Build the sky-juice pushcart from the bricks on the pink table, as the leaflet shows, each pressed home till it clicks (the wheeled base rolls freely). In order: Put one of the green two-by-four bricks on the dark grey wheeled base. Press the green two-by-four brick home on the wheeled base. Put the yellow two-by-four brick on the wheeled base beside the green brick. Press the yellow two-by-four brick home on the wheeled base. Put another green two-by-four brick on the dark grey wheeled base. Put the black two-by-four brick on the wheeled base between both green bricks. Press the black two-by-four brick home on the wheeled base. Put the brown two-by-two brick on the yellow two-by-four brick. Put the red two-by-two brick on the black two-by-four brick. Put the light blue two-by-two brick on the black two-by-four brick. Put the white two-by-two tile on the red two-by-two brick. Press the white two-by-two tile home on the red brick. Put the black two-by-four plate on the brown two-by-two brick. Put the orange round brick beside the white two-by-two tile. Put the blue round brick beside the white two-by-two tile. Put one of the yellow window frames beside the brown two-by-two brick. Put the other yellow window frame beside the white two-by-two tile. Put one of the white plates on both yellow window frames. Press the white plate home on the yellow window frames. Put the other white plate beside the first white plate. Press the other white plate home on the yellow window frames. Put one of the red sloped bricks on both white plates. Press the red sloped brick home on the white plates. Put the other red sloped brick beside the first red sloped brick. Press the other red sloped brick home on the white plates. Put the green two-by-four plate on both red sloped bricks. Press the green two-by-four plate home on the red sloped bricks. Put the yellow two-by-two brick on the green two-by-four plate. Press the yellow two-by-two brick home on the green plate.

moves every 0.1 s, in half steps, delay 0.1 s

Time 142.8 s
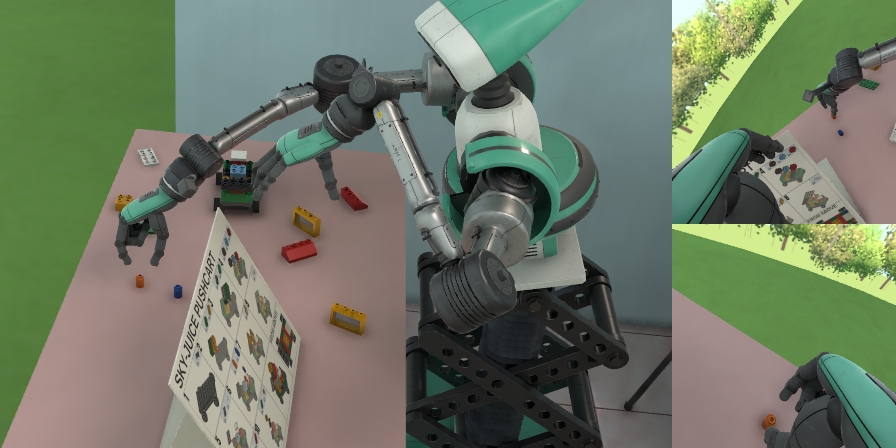C534 R434799645501597476400500496019t515523624i515570625m506543574r490540566l479539559e519741717 L502734610501600500600499495096t515512623i521394624m504394625r488393622l472396602e565730547

R500506500500500500500
hold
hold
hold
hold
R499514501t500505500i500496500
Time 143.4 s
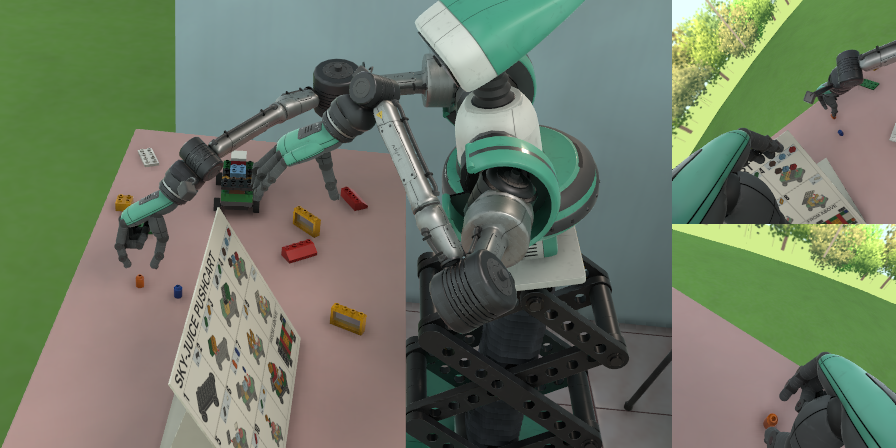C534 R434800645501597476400500496019t515523624i515570625m506543574r490540566l479539559e519744717 L502735610501600500600499495096t515512623i521394624m504394625r488393622l472396602e566730547

R497526503e503526497
R498536504500498500500i500496500e504530496
R498534504t500504500i500496500
R500526500i500496500
R503522500t500503500i500496500
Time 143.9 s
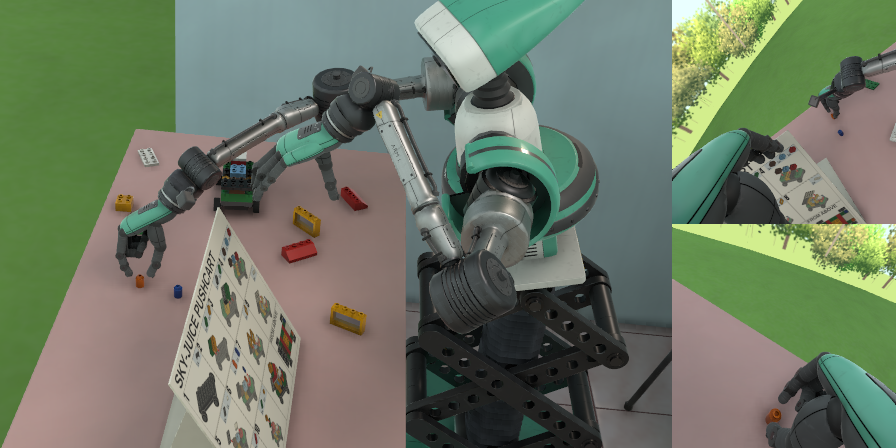C534 R433806646501597476400500495011t515528624i515566625m506543574r490540566l479539559e520748716 L501734610501600500600499495096t515512623i521394624m504394625r488393622l472396602e566730547

Rt499503500i500496500
Rt499503500i500496500
R500498500t500503500i501495500
Rt500504500i500495500
Rt500503499i500497499
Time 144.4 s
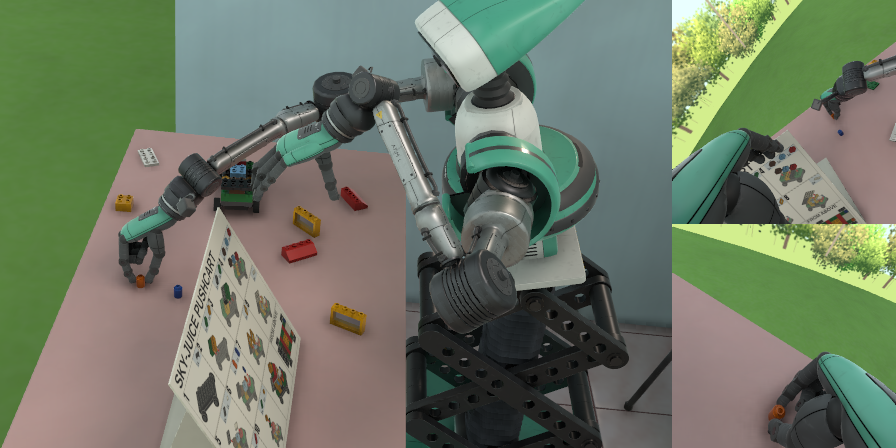C534 R433809646501597476400500495005t515532624i516561626m506543574r490540566l479539559e520750715 L502735610501600500600499495096t515512623i521394624m504394625r488393622l472396602e566730547

Rt501505498i501495498m500500497r500500497l500500498
Rl501500497
Rt501507498i501493498m500500497r500500497
Rm500500497r500500497l501501498
Rt500507499m500500497r500500497l500500498
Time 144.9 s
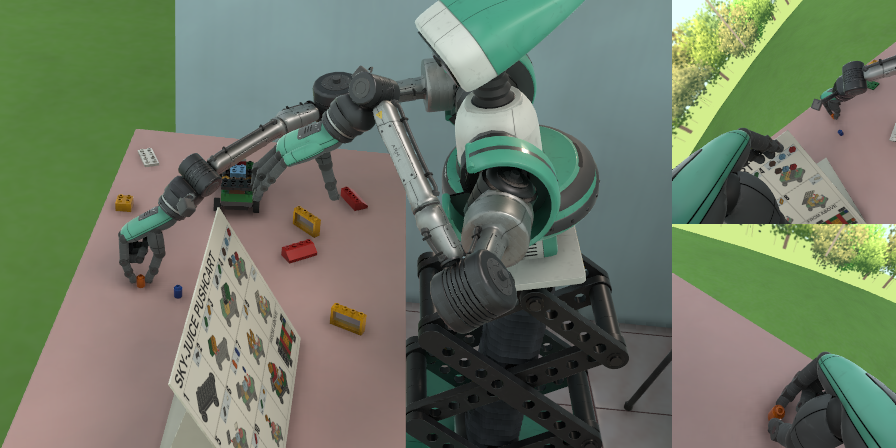C534 R433809646501597476400500495004t515533624i516559625m507543571r490540563l479539557e520750715 L502735610501600500600499495096t515512623i521394624m504394625r488393622l472396602e566730547

hold
R500494500m500500497r500501498l500501498
R500486500
R501474504500502500500
R505464512500506500500
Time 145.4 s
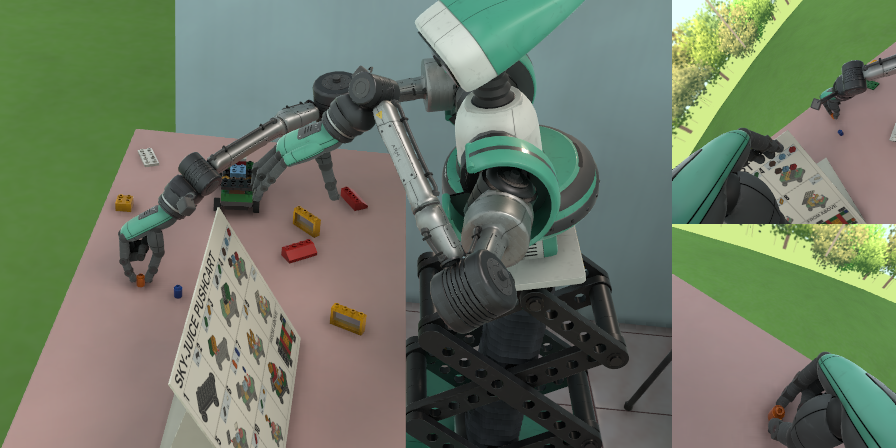C534 R433808646501597476400500495003t515533624i516559625m507544567r490541560l479541554e520749716 L502735610501600500600499495096t515512623i521394624m504394625r488393622l472396602e566730547

R513456529500512500500
R525448548500522500500
R534448567500532500500
R540454580500538500500e500460586
R544464587501540499500e506464584
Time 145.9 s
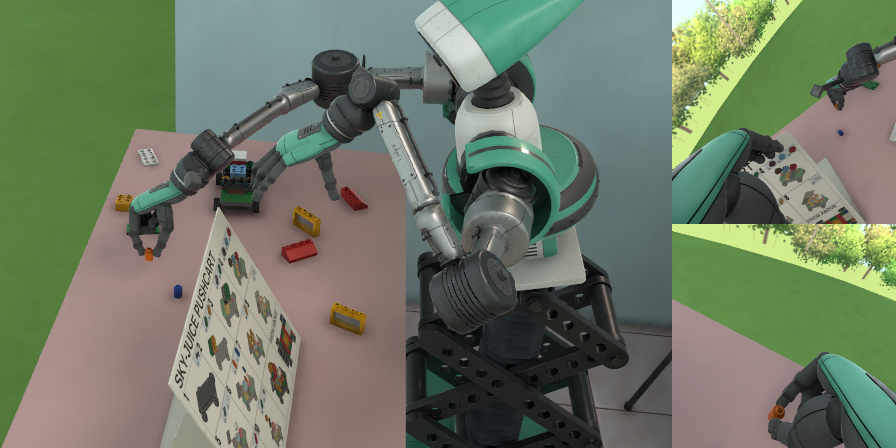C534 R438796656496597476401499513003t515533624i516559625m507544566r490541559l479541554e519741734 L502735610501600500600499495096t515512623i521394624m504394625r488393622l472396602e566730547

R544472590501540499500e511470577
R544476590500540497500e514478571
R545474591500542497500e518478567
R547476593500542497500e520482560
R547478593501542499500e523484558
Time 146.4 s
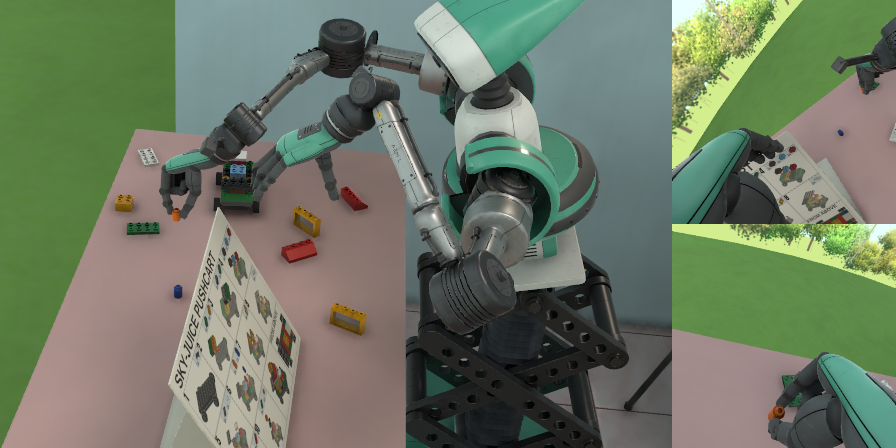C534 R448789676489597478410500543003t515533624i516559625m507544566r490541559l479541554e521735749 L502735610501600500600499495096t515512623i521394624m504394625r488393622l472396602e565731547

R545480591501542499500e524486556
R545484591501542499500e524490554
R545486591500540497500e526490549
R545484591500540497500
R545486591501542499500
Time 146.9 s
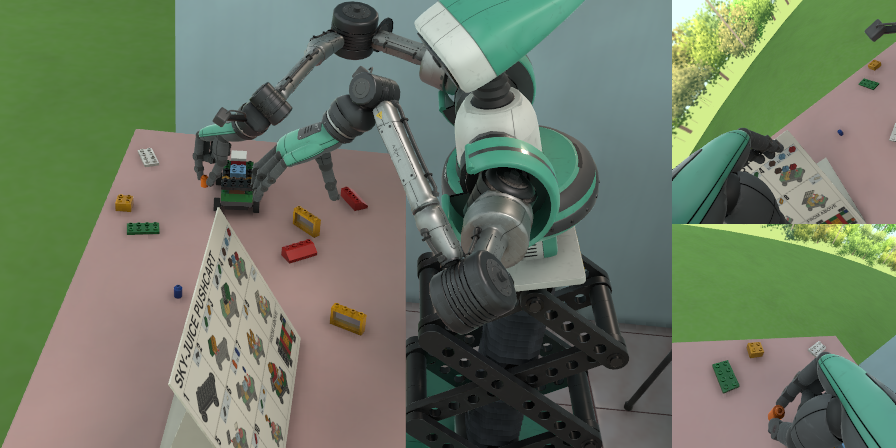C534 R459785699482597483430500572003t515533624i516559625m507544566r490541559l479541554e528732763 L501735610501600500600499495096t515512623i521394624m504394625r488393622l472396602e565731547

R545488591501542499500
R544492590500542497500
R543494588500542497500e535498544
R544500587500542497500e534494537
R543504586501542499500
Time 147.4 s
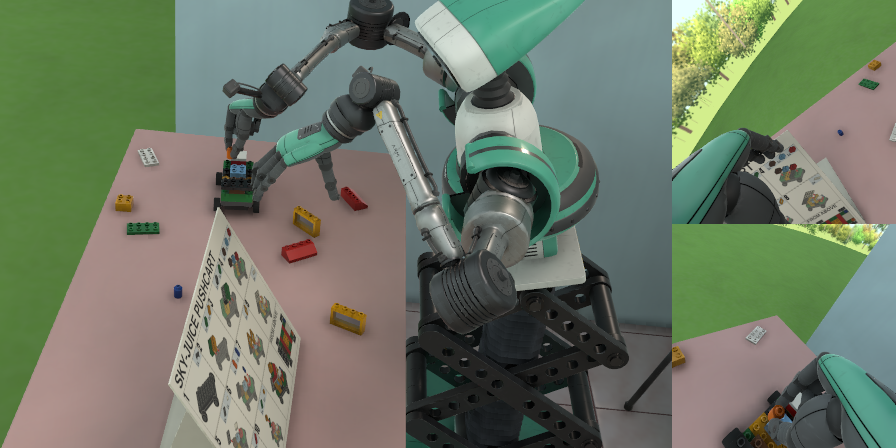C534 R471781724477597490463500593003t515533624i516559625m507544566r490541559l479541554e538732777 L502735610501600500600499495096t515512623i521394624m504394625r488393622l472396602e565730547

R536510572501536499500
R526518549501524499500
R514520528501514499500
R506518513
R503514506500504500500
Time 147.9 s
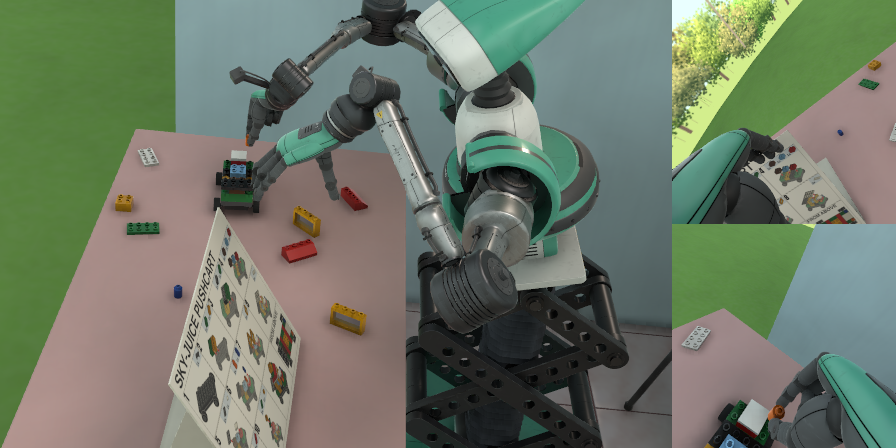C534 R478784738476597496484500599003t515533624i516559625m507544566r490541559l479541554e543733782 L502735610501600500600499495096t515512623i521394624m504394625r488393622l472396602e566730547

R501508501
R500506500
hold
hold
hold
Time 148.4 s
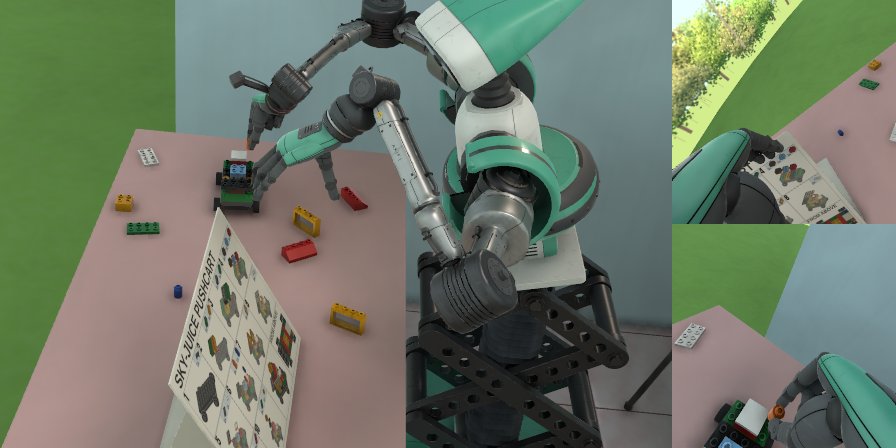C534 R478787738476597497486500599003t515533624i516559625m507544566r490541559l479541554e543734782 L502735610501600500600499495096t515512623i521394624m504394625r488393622l472396602e566730547

R504504502499500499500
R508514503
R507530502499500499500
R503542500
R499534501
R497520500
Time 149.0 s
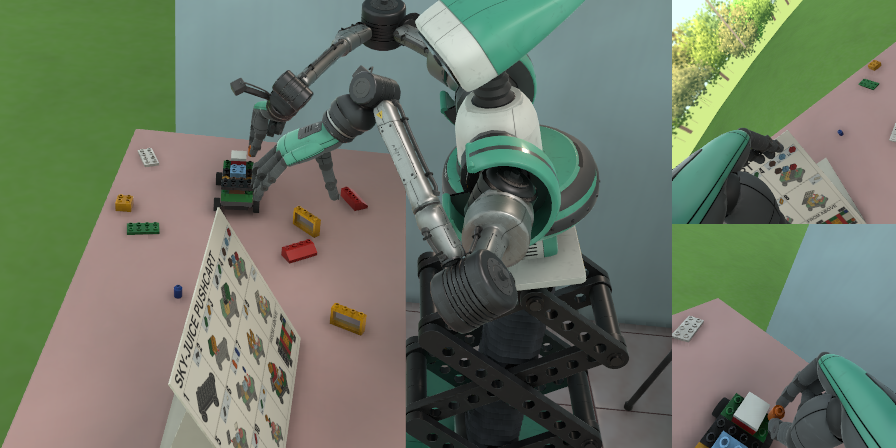C534 R479792738477597496486501599003t515533624i516559625m507544566r490541559l479541554e543737783 L502735610501600500600499495096t515512623i521394624m504394625r488393622l472396602e566730547

R497508500
R500506500
R500504500
hold
hold
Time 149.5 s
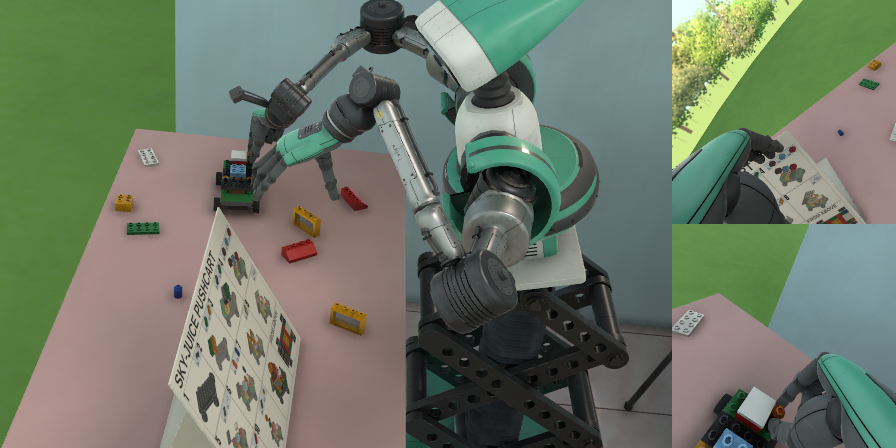C534 R479795739477597496486501599003t515533624i516559625m507544566r490541559l479541554e543738782 L502735610501600500600499495096t515512623i521394624m504394625r488393622l472396602e566730547

hold
R501510499t502511497i502491498m500501499r499501499l500500499
R501520499i502490497m500501498r499501498l500500498
R500520500t502511497m500501498r500501498l500501498
Rm500500498r500501498
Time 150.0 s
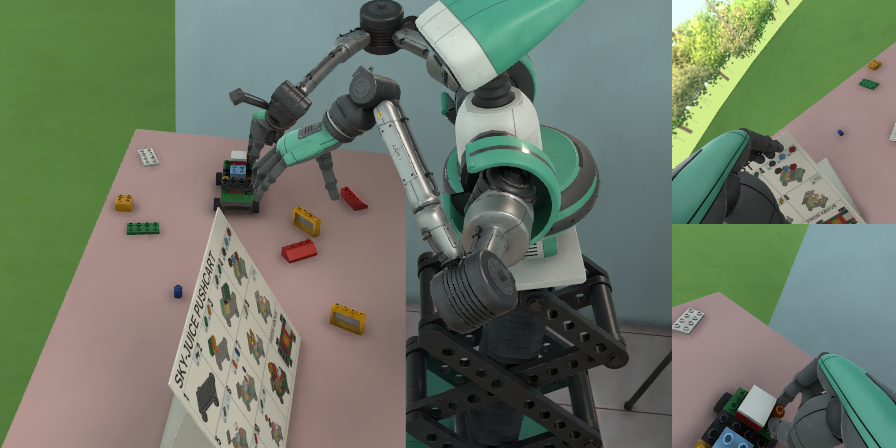C534 R479797738476597496486501599003t516534624i516559626m507544565r490542558l478541553e543739782 L502735610501600500600499495096t515512623i521394624m504394625r488393622l472396602e566730547

Rm500500498r500501498
Rl500500499
R499508501
R499502501e499492499
hold
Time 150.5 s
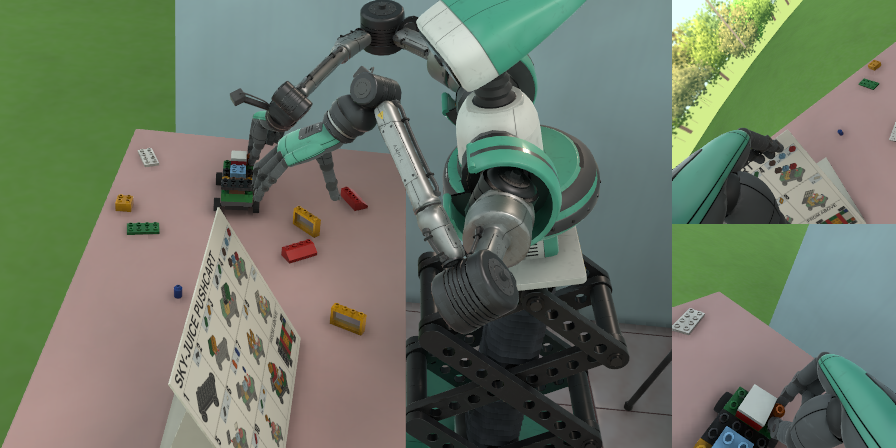C534 R479797738476597496486501599003t516534624i516559626m507545563r490543556l478542551e543739782 L502735610501600500600499495096t515512623i521394624m504394625r488393622l472396602e566730547

R500502500
hold
hold
hold
Rt501510497i501490497
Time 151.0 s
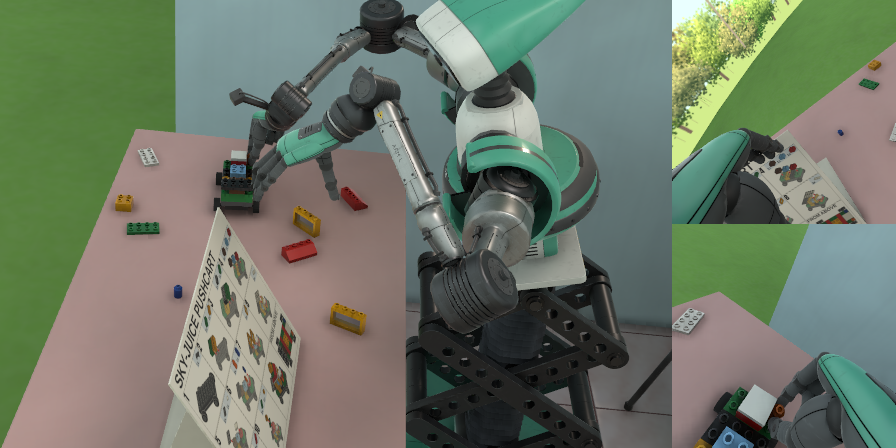C534 R479797738477597496486501599003t516534624i516559626m507545563r490543556l478542551e543738782 L502735610501600500600499495096t515512623i521394624m504394625r488393622l472396602e566730547

R500500500t500505499i500495499
R500498500t500499500i500501500
hold
R500498500t500498500i500501500
R500496500t500498500i500502500
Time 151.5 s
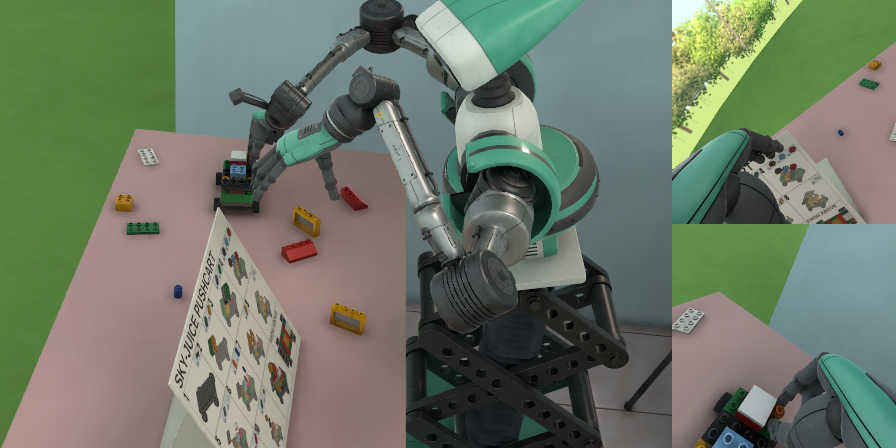C534 R479796738477597496486501599006t515532625i516561626m507545563r490543556l478542551e543738782 L502735610501600500600499495096t515512623i521394624m504394625r488393622l472396602e566730547

R500494500t501497500i500503500
R500488500t500492500i499509500m500500502r500498503l500499501
R500480500m500499507r500498507l501498505
R500466500m500500507r500500505l500499504
R500458500m499500506r500500503l501498504
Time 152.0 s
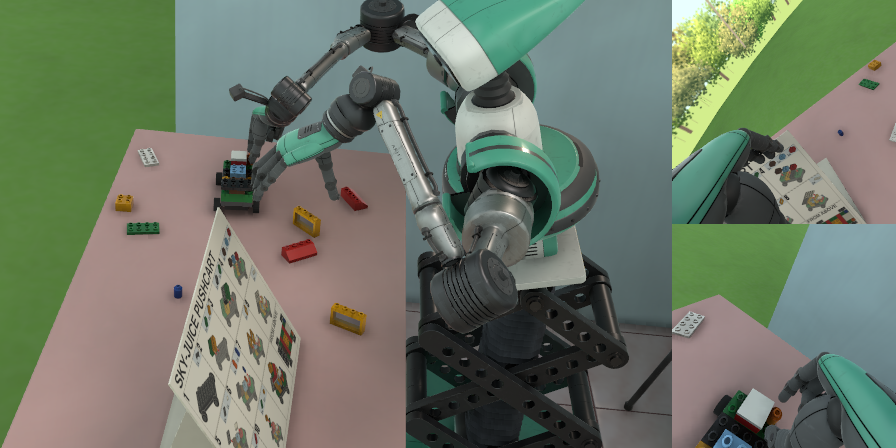C534 R479793738477597496486501599017t515524625i515570626m507544567r490541561l478540554e543737782 L502735610501600500600499495096t515512623i521394624m504394625r488393622l472396602e566730547

R499462496500496500500m499500505r500500502l501499504
R496476487499490499500m500499504l501499504
R492482467500480497500m500500502r500500502
R485484448502468496500m500500501r500500502
R482488435502462496500e477486478
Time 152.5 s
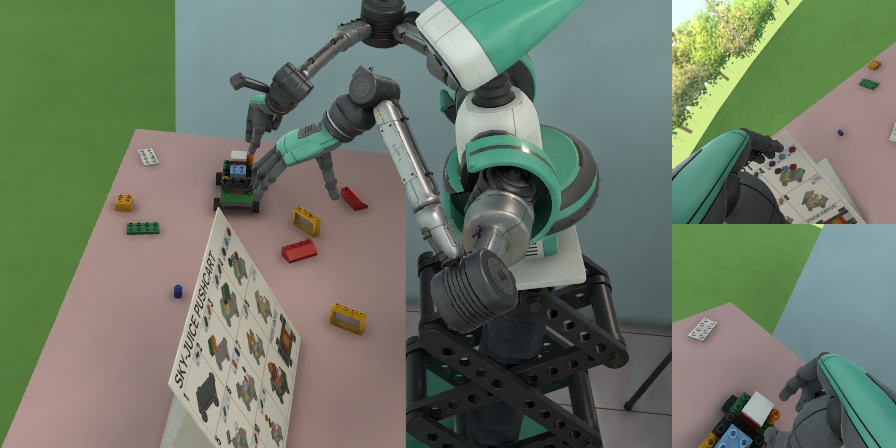C534 R478786734479597493477501597019t515523625i515571626m506543573r490541564l479539559e543734782 L502735610501600500600499495096t515512623i521394624m504394625r488393622l472396602e566730547

R482492435502460496500m500500501e478488479
R482496435502462496500r500499501e476488473
R482496435502462496500
R482496435503462497500
R483500434503460497500
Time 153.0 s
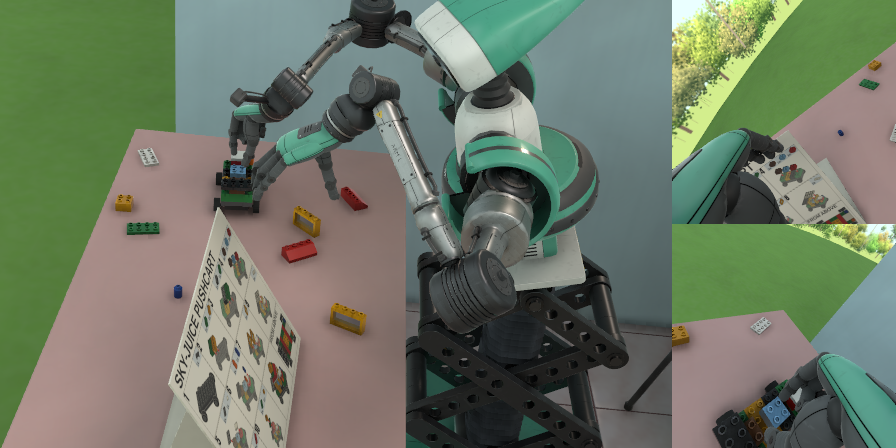C534 R473784717486598489446501584019t515523625i515571626m506543574r490540566l479539559e536732776 L502734610501600500600499495096t515512623i521394624m504394625r488393622l472396602e565730547

R482500433503460497500
R481500431500462497500
R481502431501462499500e479494468
R482504433503462497500
R482502433504460499500
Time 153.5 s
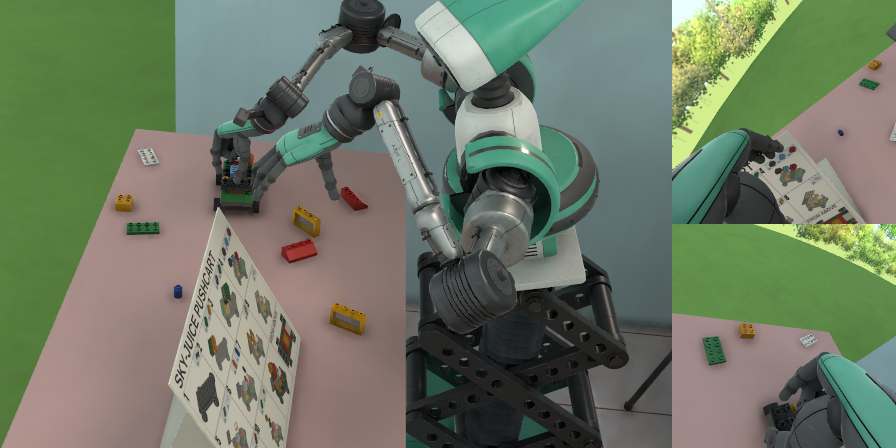C534 R468785700492599488421501561019t515523625i515571626m506543574r490540566l479539559e531731768 L502735610501600500600499495096t515512623i521394624m504394625r488393622l472396602e566730547

R483504431503460497500
R482504430501462499500
R481506431503462500500
R482506433503462500500e482498462
R482506433504462499500
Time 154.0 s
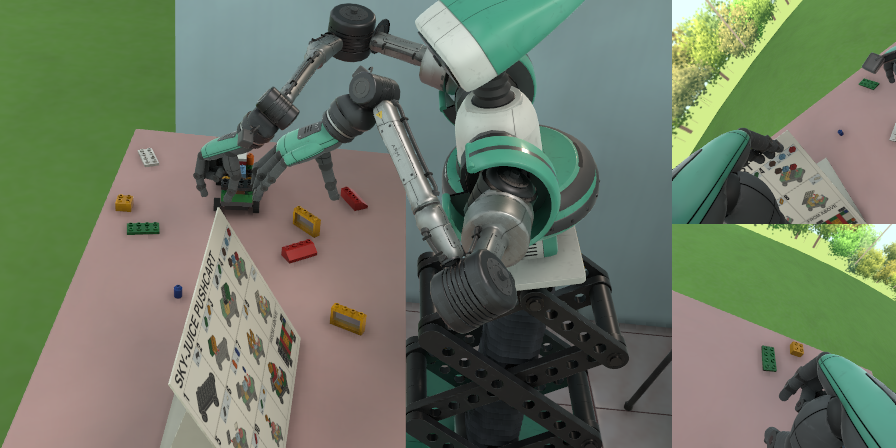C534 R464786683498599490405501531019t515523625i515571626m506543574r490540566l479539559e525732759 L502735610501600500600499495096t515512623i521394624m504394625r488393622l472396602e566730547

R483506431504462499500
R482508430504462502500
R483510431504462502500
R482510433503460500500e489508458
R482510433503460500500e491506457
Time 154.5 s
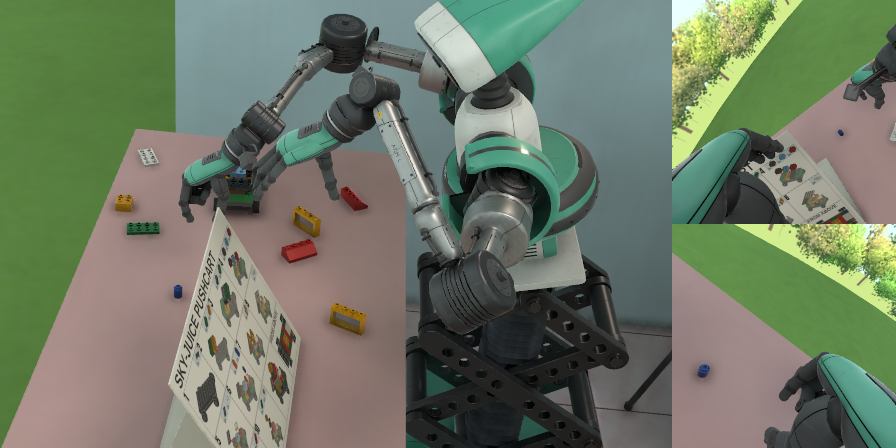C534 R459789664502600494400501494019t515523625i515571626m506543574r490540566l479539559e521734745 L502735610501600500600499495096t515512623i521394624m504394625r488393622l472396602e565730547

R483512434503462503500e491508454
R485514433503462503500
R483516434503462503500
R483520434503462503500
R485524438503464503500
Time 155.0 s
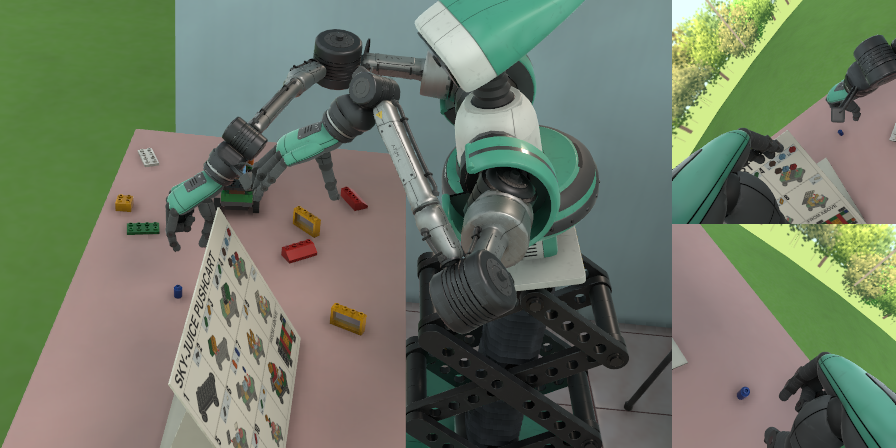C534 R455792649502600498407501464019t515523625i515571626m506543574r490540566l479539559e519736735 L502735610501600500600499495096t515512623i521394624m504394625r488393622l472396602e565730547

R487526450503470503500
R492528464501478501500
R495524480501488501500
R498518491499494501500
R499512499
